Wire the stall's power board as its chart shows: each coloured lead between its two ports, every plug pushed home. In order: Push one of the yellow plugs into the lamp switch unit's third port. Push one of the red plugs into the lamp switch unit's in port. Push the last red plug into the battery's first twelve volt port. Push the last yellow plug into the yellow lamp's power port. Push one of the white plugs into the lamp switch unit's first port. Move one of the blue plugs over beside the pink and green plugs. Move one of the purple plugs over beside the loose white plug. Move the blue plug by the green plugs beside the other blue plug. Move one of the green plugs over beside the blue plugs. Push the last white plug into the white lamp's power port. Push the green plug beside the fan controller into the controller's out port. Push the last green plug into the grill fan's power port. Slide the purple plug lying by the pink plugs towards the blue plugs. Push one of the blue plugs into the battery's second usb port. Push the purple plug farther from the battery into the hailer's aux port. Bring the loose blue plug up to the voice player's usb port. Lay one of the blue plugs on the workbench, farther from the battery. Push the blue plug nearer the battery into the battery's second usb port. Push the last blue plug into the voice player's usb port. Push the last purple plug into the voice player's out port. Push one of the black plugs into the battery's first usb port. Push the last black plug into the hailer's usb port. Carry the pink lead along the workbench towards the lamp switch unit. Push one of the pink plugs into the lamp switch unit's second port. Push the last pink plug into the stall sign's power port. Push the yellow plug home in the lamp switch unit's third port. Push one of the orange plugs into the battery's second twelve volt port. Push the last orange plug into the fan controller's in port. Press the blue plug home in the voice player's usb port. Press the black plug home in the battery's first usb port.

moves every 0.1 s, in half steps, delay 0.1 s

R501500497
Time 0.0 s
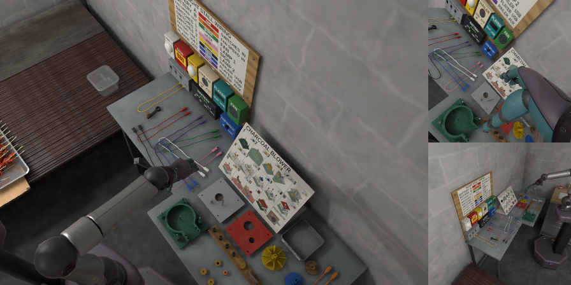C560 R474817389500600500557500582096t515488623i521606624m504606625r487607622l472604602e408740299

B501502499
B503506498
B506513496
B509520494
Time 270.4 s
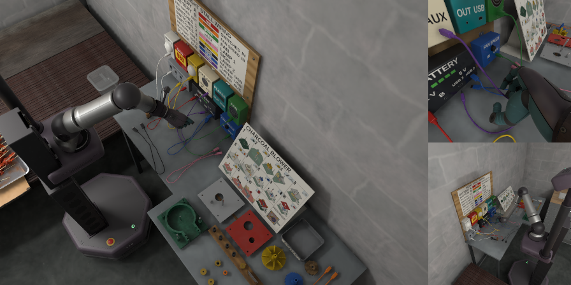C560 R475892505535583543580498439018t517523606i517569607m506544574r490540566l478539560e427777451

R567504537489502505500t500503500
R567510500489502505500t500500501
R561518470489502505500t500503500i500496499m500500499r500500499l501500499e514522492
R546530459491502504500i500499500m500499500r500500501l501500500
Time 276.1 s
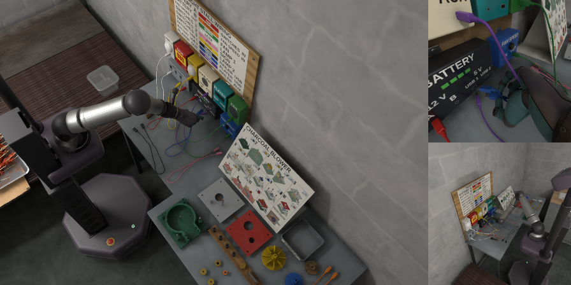C560 R484900510536579550585496447004t516533607i519559610m506545563r490543556l478542551e434789452

R395460403524498490500t503514492i503484490e480482394
R410452409526498489500
R444438422528500488500
R484428440527500487500
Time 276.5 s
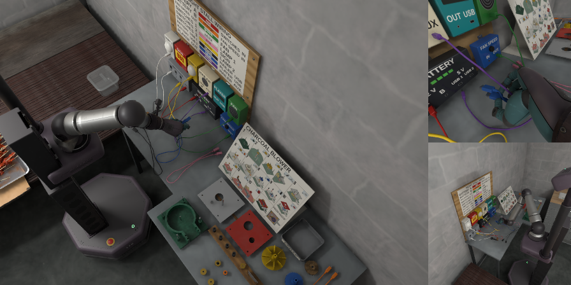C560 R469893496539570560585497447004t517532608i518558610m506545563r490543556l478542551e431785436

R520426464523500488500
R542428480520498490500
R554430490517498493500
R560430494517498493500
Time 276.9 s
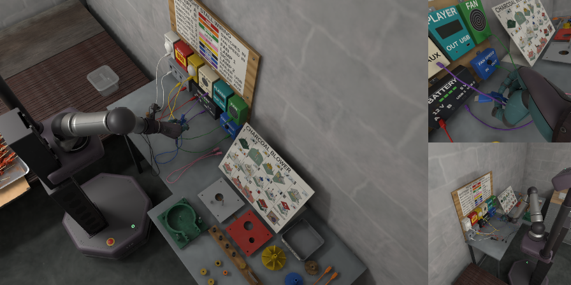C560 R471882490543559568585499447004t517532608i518558610m506545563r490543556l478542551e424779425

R560432494515500494500
R559432497515500494500
R559432495514500492500
R559432497514498492500
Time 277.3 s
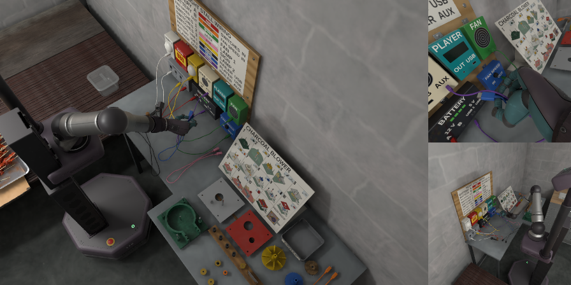C560 R481871490545552573585501447004t517532608i518558610m506545563r490543556l478542551e419774421

R561434496516498491500
R561432496517500493500
R561432496517500493500
R558438498511502495500
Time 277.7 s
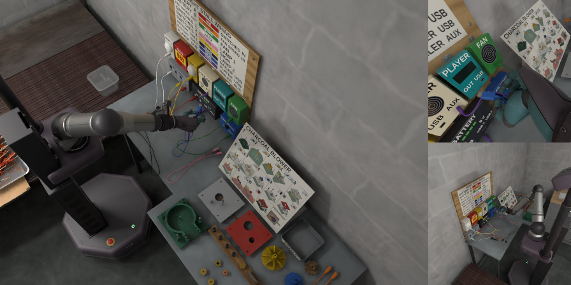C560 R491860490546544577585502448004t517532608i518558610m506545563r490543556l478542551e415771418

R550454501504506500500
R541474505494512507500
R530496509486518512500
R522510512479524517500
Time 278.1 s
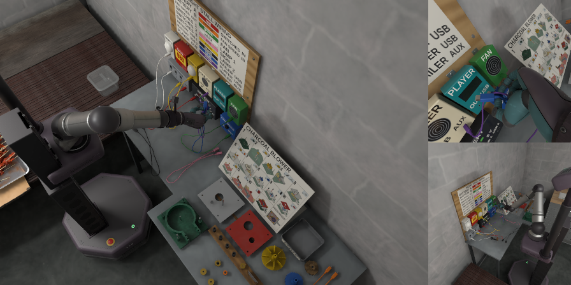C560 R500854490549543576583503445004t517532608i518558610m506545563r490543556l478542551e413769419

R516520513476526521500
R516520513474526522500e498470609
R514522514474526522500
R516522513474526522500
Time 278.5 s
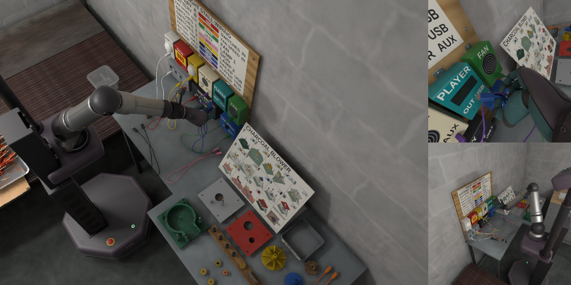C560 R503858491552557563575504434004t517532608i518558610m506545563r490543556l478542551e413763435

R516524513474526522500
R517522515474526522500
R515524515474526522500
R518524516478522520500
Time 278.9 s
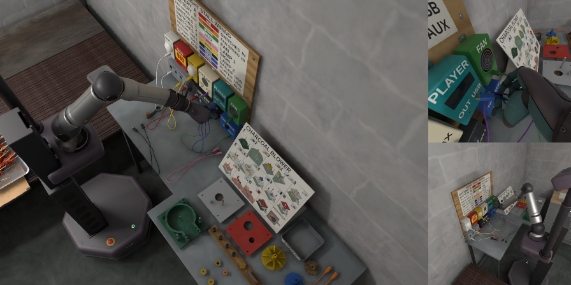C560 R506862493553571547565502424004t518532608i518558610m506545563r490543556l478542551e413761449

R521524519485516515500
R521520519490510508500
hold
R508504508
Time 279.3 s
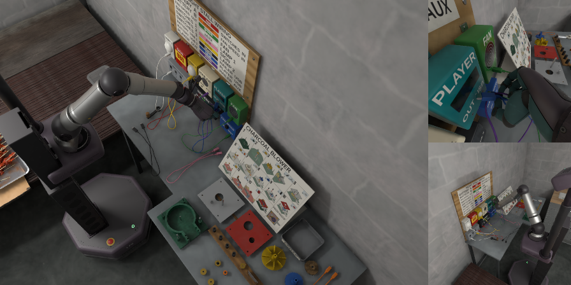C560 R510866495551578536558500418004t518532608i518558610m506545563r490543556l478542551e417765457

hold
hold
hold
hold
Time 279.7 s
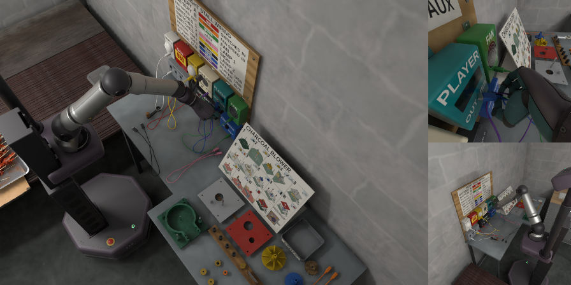C560 R510866496551579535557500418004t518532608i518558610m506545563r490543556l478542551e418766458

hold
hold
hold
hold
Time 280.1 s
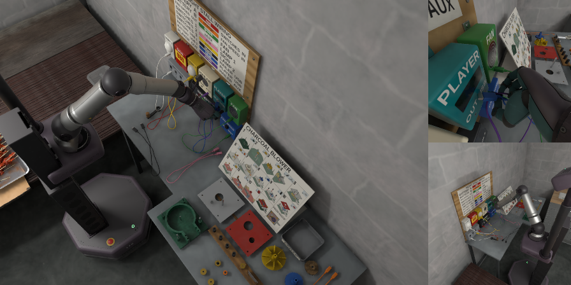C560 R510866496551579535557500418004t518532608i518558610m506545563r490543556l478542551e418766458

hold
hold
R481502491
R465506484498500501500
